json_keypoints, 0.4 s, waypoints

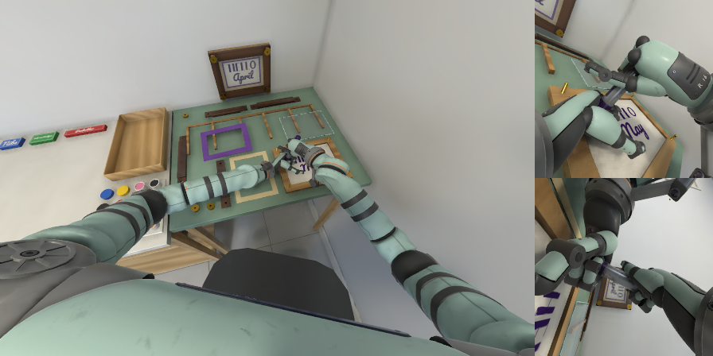R 563 4 96, 88 9 -48, 10 93 36, 0, tips 51 79 70, 19 33 46, 4 34 41. L 503 -32 40, 1 -98 -19, -100 -3 8, 14, tips 13 -5 105, 19 -33 47, 4 -31 45. Base. Head 10 53. Camera 119 14 572, 50 11 -86, 18 -98 -2
{"right": {"points": [458.4, -6.4, 152.7, 562.4, -5.3, 92.0, 564.5, 13.2, 99.2], "thumb": [51.2, 79.2, 69.6], "index": [18.6, 32.8, 46.1], "middle": [4.1, 34.4, 41.5]}, "left": {"points": [502.1, 86.2, 62.8, 486.2, -32.0, 40.9, 520.4, -31.1, 38.2], "thumb": [12.9, -5.4, 104.8], "index": [19.3, -33.3, 47.3], "middle": [4.1, -31.3, 45.0]}, "base": [0.0, 0.0, 0.000], "head": [0.180, 0.932]}

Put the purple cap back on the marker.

{"right": {"points": [458.5, -6.6, 154.0, 563.8, -6.2, 95.6, 565.9, 12.3, 102.8], "thumb": [50.2, 79.1, 70.4], "index": [19.3, 37.3, 43.0], "middle": [4.2, 37.2, 41.0]}, "left": {"points": [503.6, 87.1, 61.8, 485.7, -30.5, 37.3, 523.5, -29.6, 34.5], "thumb": [12.9, -5.5, 104.8], "index": [19.1, -37.5, 45.7], "middle": [4.2, -34.3, 42.9]}, "base": [0.0, 0.1, 0.000]}
